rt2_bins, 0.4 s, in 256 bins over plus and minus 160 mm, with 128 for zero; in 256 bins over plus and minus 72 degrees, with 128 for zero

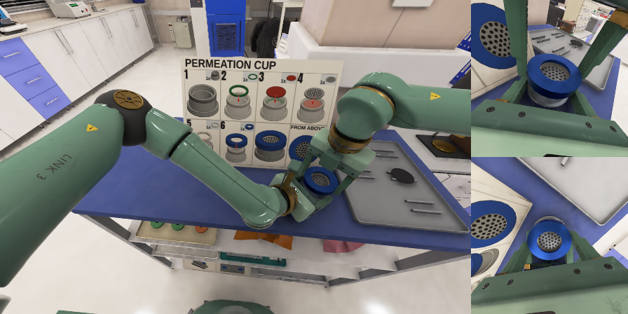R 433 -197 958, -1 0 -100, -69 -72 0, 81. L 431 -194 915, 50 -78 -37, -84 -54 1, 78. Base. Camera 172 5 1308, 67 5 -74, 7 -100 0

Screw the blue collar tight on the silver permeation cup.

0 128 128 128 127 128 52 92 128 128 128 128 128 128 95 128 128 128
